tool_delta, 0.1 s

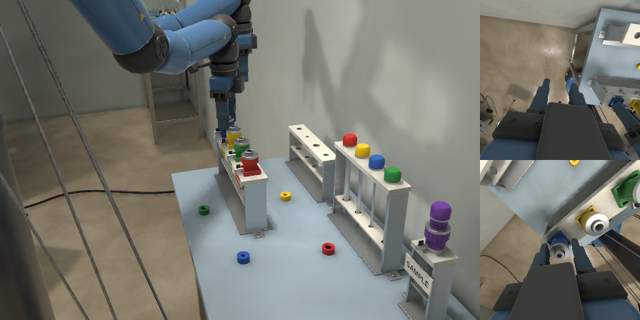R -51 412 1109, 0 100 -1, -27 -1 -96, 45. L -11 358 1336, 0 100 -1, 17 -1 -98, 40. Base. Camera 584, -2 43 90, 100 4 0

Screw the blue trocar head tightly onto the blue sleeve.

R500500500500500442500 L500500500 B500500500
